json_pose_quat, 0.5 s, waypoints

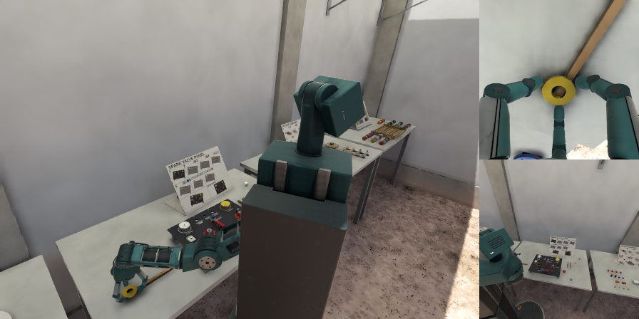R -80 563 24, 0 0 -100, -43 -90 0, 58, tips 0 -37 152, 32 18 152, -32 19 152. Base. Camera -569 -42 899, 85 32 -42, 36 -93 4
{"arm": {"position": [-0.080, 0.563, 0.024], "rotation": [0.002, -0.976, 0.220, 0.000], "gripper": 0.058, "thumb": [0.000, -0.037, 0.152], "index": [0.032, 0.018, 0.152], "middle": [-0.032, 0.019, 0.152]}, "base": [0.000, 0.000, 0.000]}

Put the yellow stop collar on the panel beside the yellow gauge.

{"arm": {"position": [-0.080, 0.563, 0.021], "gripper": 0.034, "thumb": [0.000, -0.031, 0.152], "index": [0.026, 0.015, 0.152], "middle": [-0.026, 0.015, 0.152]}}
